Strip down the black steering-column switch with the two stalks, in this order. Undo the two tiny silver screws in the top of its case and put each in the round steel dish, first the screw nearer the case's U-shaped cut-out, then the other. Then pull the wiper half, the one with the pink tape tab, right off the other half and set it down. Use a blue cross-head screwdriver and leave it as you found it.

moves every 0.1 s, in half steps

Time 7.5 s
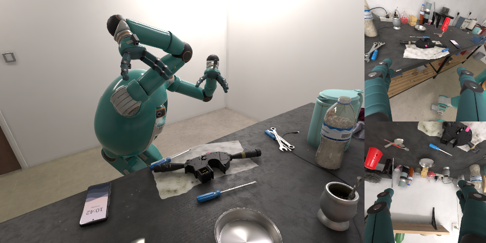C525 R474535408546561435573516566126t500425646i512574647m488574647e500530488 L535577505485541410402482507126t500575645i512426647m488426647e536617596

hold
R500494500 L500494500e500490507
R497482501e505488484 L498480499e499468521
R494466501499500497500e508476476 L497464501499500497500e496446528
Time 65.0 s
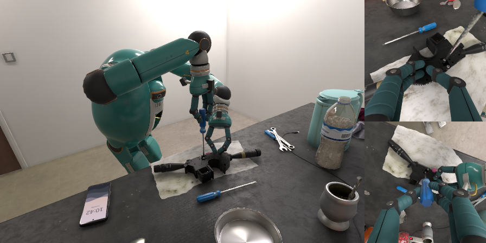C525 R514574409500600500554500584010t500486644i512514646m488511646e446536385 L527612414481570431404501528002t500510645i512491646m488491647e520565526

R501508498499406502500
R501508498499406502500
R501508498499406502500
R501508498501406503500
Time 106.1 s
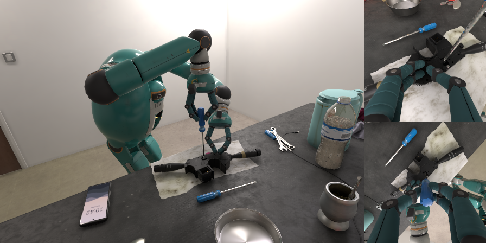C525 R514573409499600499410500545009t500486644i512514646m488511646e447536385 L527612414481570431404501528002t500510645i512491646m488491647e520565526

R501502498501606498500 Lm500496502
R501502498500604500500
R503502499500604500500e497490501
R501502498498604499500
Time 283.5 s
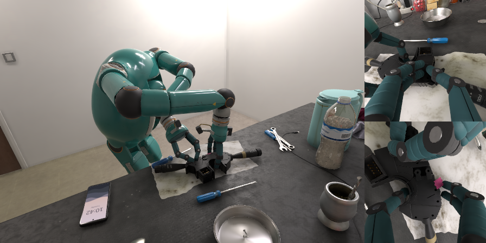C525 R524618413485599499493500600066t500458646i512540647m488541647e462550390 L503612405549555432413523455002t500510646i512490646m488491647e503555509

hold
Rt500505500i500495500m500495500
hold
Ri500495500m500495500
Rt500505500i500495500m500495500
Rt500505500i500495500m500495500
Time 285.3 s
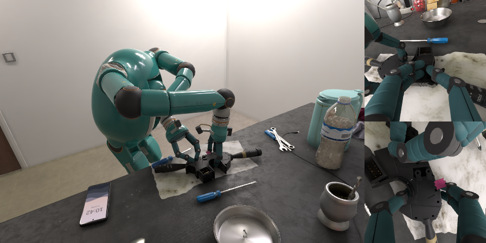C525 R524618413485599499493500600049t500467645i512530646m488535646e462550390 L503612405549555432413523455002t500510646i512490646m488491647e504555509

R503488499 Lm500500499
R503486499
R503484499 Lm500500501
R503482499
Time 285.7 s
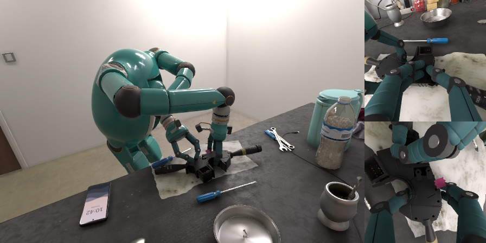C525 R524616412485599499494500600049t500467645i512530647m488535647e462549390 L503612405549555432413523455003t500510646i512490646m488490646e503555509

R503482499 Lm500500502
R500488500
R500490500
R501490498
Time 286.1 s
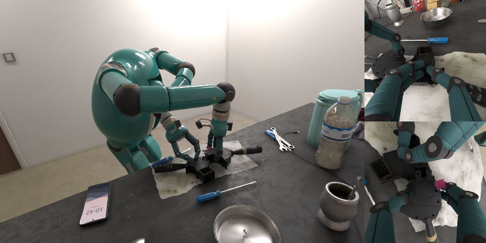C525 R524613413485599499493500600049t500467645i512530647m488535647e462548390 L503612405549555432413523455002t500510646i512490646m488491646e503555509

R501490498 Lm500500502
R501490498
R501488498
R501488498 Lm500499501
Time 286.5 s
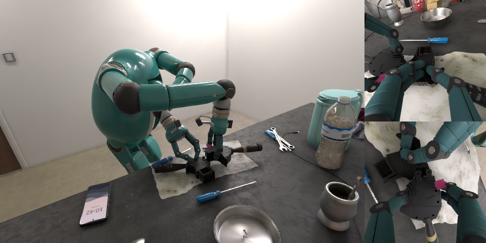C525 R524610413484599499493500600049t500467645i512530647m488535647e462547390 L503612405549555432413523455002t500510646i512490646m488491647e504555509

R501488498
R501488498
R501488498
hold
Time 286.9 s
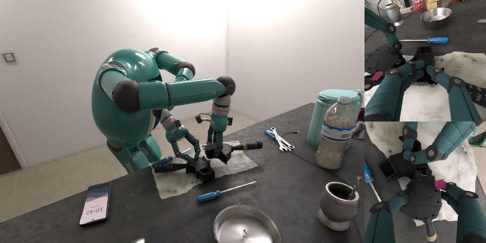C525 R524608412485599499493500600049t500467645i512530647m488535647e462546390 L503612405549555432413523455002t500510646i512490646m488491647e504555509

R500498500
hold
hold
R514500500 L501498498
R526500500501500498500e518496509 L497480501
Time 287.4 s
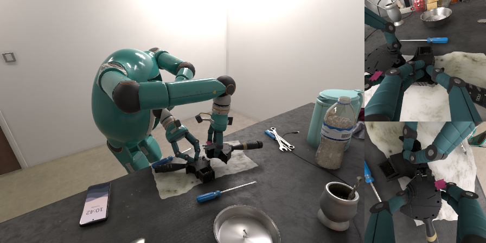C525 R524607413485599499493500600049t500467645i512530647m488535647e463546390 L503612405549555432413522455002t500510646i512490646m488491647e504555509

R531500500500500496500 L492454509
R529498502 L485434524m500501499
R528498504500500496500 L485432538501498503500
R529500502 L493442545501498506500
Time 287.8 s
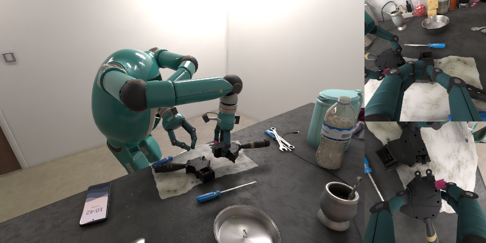C525 R531607413487599500493500600049t500467645i512530647m488535647e467546393 L501600410549556433413521455002t500510646i512490646m488491647e508547512

R528504501499500494500 L505454555503498511500
R528508501 L513464565504498517500
R522514502 L516470572504496517500
R516520501 L516472572504496517500
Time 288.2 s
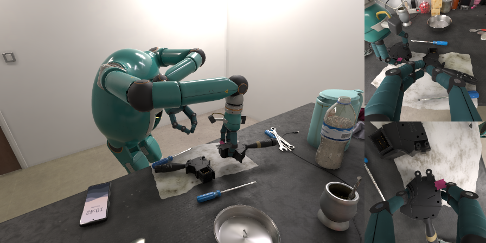C525 R537609413489599499493500600049t500467645i512530647m488535647e471547395 L502591423544562435412514454002t500510646i512490646m488491647e519541522

R512524500 L517470570503498518500
R510524499 L517470570504498517500
R509522501 L517472570504496517500
R506518502 L516474564504496517500
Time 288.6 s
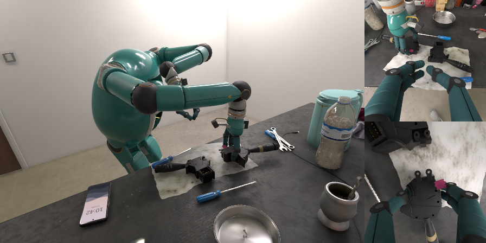C525 R540613413489599499493500600049t500467645i512530647m488535647e473550397 L505585437538567437412505453002t500510646i512490646m488491647e529537535

R504512500 L512484541
L505496515502500504500
R498500499
L499500497
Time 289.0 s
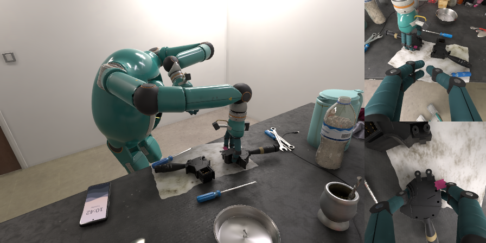C525 R540615413489599499493500600049t500467645i512530647m488535647e474551397 L507582444534571438413500452002t500510646i512490646m488491647e532536541

R500500500
R500504500
R500510500
R500512500
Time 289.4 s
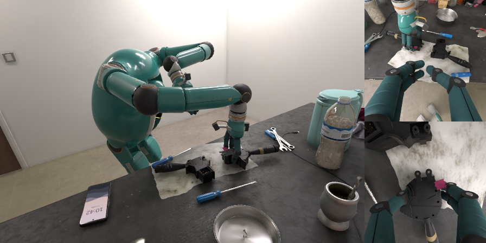C525 R540616413489599499493500600049t500467645i512530647m488535647e474551397 L507582444534571438413500451002t500510646i512490646m488491647e532536540

R500510500
R500508500
R500510500
R500510500
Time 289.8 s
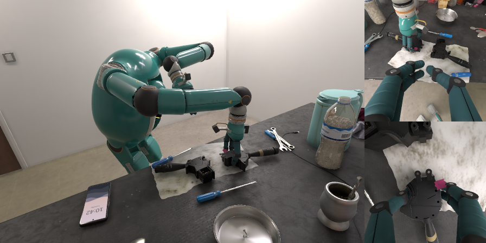C525 R540618413489599499493500600049t500467645i512530647m488535647e474552397 L507582444534571438413500451002t500510646i512490646m488491647e532536540

R500510500
R500498500
hold
R500500500
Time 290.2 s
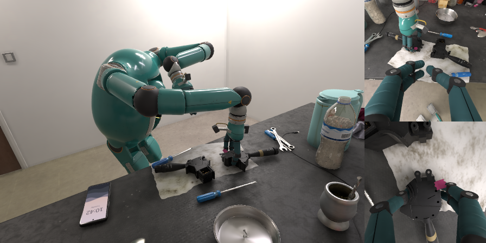C525 R540618413489599499493500600049t500467645i512530647m488535647e474552397 L507582444534571438413500451002t500510646i512490646m488491647e532536540

hold
hold
hold
Rt500514497i500491498m500486497 Lt500508500i500492501m500492500
Rt500499500i500499500m500499500 Lt500509500m500491500
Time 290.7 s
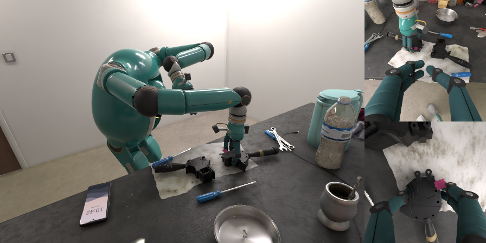C525 R540618413489599499493500600049t500467645i512530647m488535647e474552397 L507582444534571438413500451003t500511646i512490646m488491647e532536540

Rt500499500i500501500m500501500 Li500493500
Rt500498500i500503500m500503500
Rt500498500i500504500m500504500
Rt500493500i500511500m500508500
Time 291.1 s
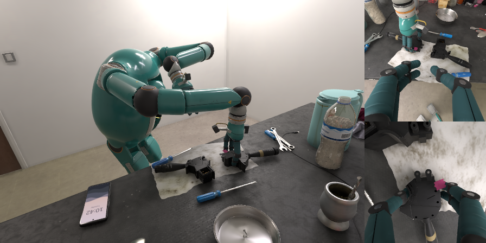C525 R540618413489599499493500600054t500464645i512532647m488537647e474552397 L507582444534571438413500451019t500519646i512483647m488483647e532536540

Rt500492500m500506500
Rt500494500m500503500
Rt500498500i500503500
Rm500499500
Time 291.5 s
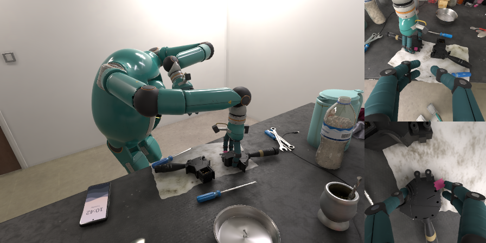C525 R540618413489599499493500600069t500456645i512542647m488543647e474552397 L507582444534571438413500451020t500519646i512482647m488482647e532536540

hold
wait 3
R499502502
hold
hold
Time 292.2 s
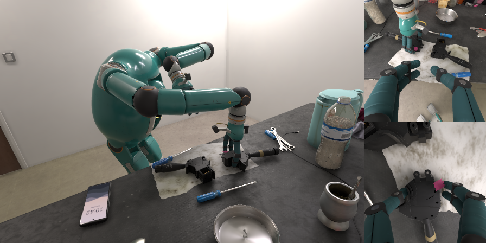C525 R540618414489599499493500600069t500457645i512542647m488543647e474552397 L507582444534571438413500451020t500519646i512482647m488482647e532536540

hold
R503474502 L500496512t500508500i500492500m500492500
R506448502 L500492523t500516500i500483500m500484500
R507436500 L501492529t500518500i500481500m500481500
R506440499 L501494529
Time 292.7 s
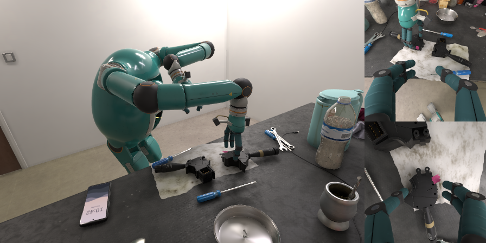C525 R541609414490599499493500600069t500457645i512542647m488543647e474549397 L507581448534571438413500451046t500533646i512469647m488469647e533535543

R503438492 L501494529
R497440486 L499492528
R492444479 L500492526
R490446475 L500494526
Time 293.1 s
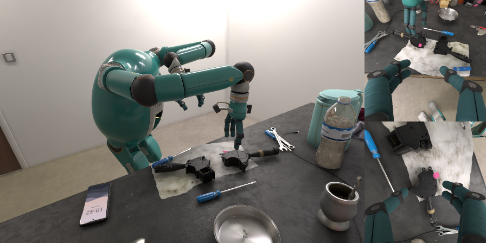C525 R541596411490599499493500600069t500457645i512542647m488543647e473543397 L507579454534571438413500451059t500539646i512462647m488462647e535534548

R491448473 L499494528
R489448472 L499492528
R489446472e489470495 L501492529
R490450475500502500500e492470497 L500494526
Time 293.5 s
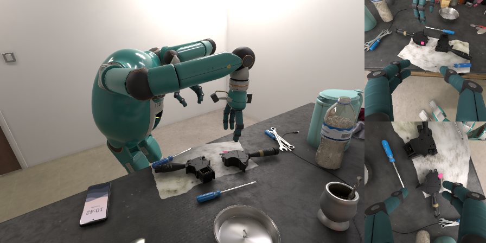C525 R538585405490599499493500600069t500457645i512542647m488543647e471537396 L507578460534571438413500451059t500539646i512462646m488462647e536533553

R493470484 L500496514
hold
L500502500
hold
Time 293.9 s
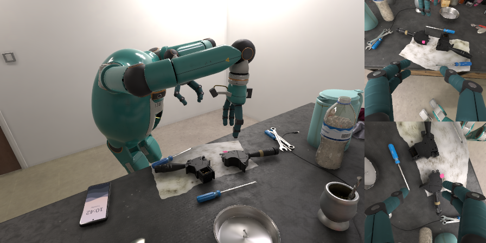C525 R538581402490599499494500600069t500457645i512542647m488543647e470535395 L507577462534571438413500451059t500539646i512462646m488462647e537533555

hold
hold
hold
R500500500
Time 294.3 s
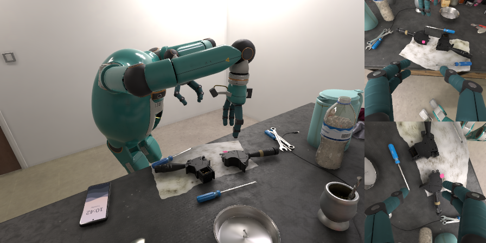C525 R538581403490599499494500600069t500457645i512542647m488543647e470535395 L507577462534571438413500451059t500539646i512462646m488462647e537533555

hold
hold
hold
hold
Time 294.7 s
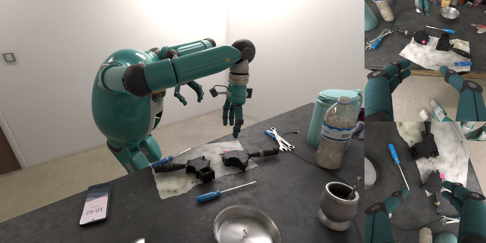C525 R538581403490599499494500600069t500457645i512542647m488543647e470535395 L507577462534571438413500451059t500539646i512462646m488462647e537533555

done
